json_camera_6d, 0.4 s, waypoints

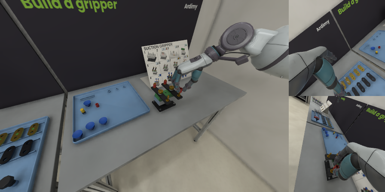R 186 -40 482, -4 74 68, -99 -13 8, 7, tips 21 44 153, 33 73 155, 9 70 154. L -619 -10 143, 0 74 67, 26 64 -72, 119, tips 21 14 152, 30 -130 154, 6 -130 154. Base. Head -15 42. Camera 444, 0 -75 -67
{"right": {"position": [0.186, -0.040, 0.482], "rotation": [-0.152, 0.663, -0.733, -0.987, -0.135, 0.082], "gripper": 0.007, "thumb": [0.021, 0.044, 0.153], "index": [0.033, 0.073, 0.155], "middle": [0.009, 0.070, 0.154]}, "left": {"position": [-0.619, -0.010, 0.143], "rotation": [0.966, -0.171, 0.192, 0.257, 0.645, -0.720], "gripper": 0.119, "thumb": [0.021, 0.014, 0.152], "index": [0.030, -0.130, 0.154], "middle": [0.006, -0.130, 0.154]}, "base": [0.000, 0.000, 0.000], "head": [-0.260, 0.728]}

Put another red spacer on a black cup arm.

{"right": {"position": [0.186, -0.030, 0.490], "rotation": [-0.152, 0.663, -0.733, -0.987, -0.135, 0.082], "gripper": 0.000, "thumb": [0.022, 0.051, 0.151], "index": [0.032, 0.067, 0.153], "middle": [0.008, 0.068, 0.154]}, "left": {"position": [-0.619, -0.010, 0.143], "rotation": [0.966, -0.171, 0.192, 0.257, 0.643, -0.721], "gripper": 0.119, "thumb": [0.021, 0.014, 0.152], "index": [0.030, -0.130, 0.154], "middle": [0.006, -0.130, 0.154]}, "base": [0.000, 0.000, 0.000], "head": [-0.258, 0.727]}
